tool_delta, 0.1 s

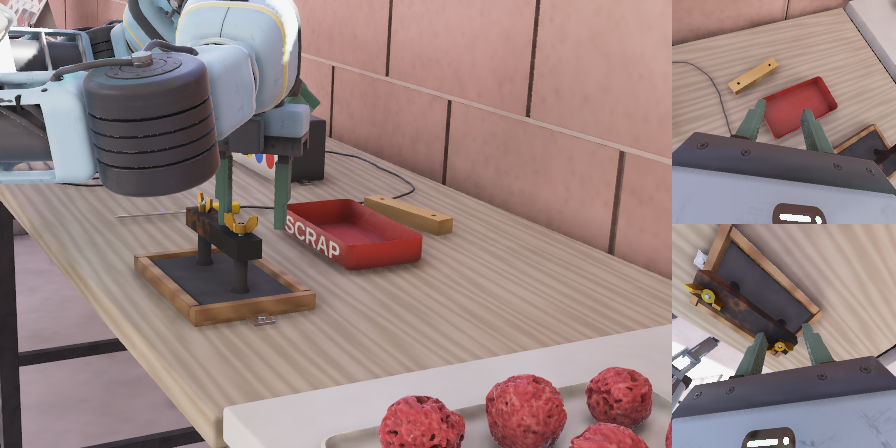R -77 317 1130, 0 100 0, 99 0 -15, 50. L -30 243 1415, 70 71 -10, -14 0 -99, 50. Base. Camera 415, 1 28 96, 100 -4 0

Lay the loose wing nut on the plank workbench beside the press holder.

R493491500500500500500 L500500500 B500500500
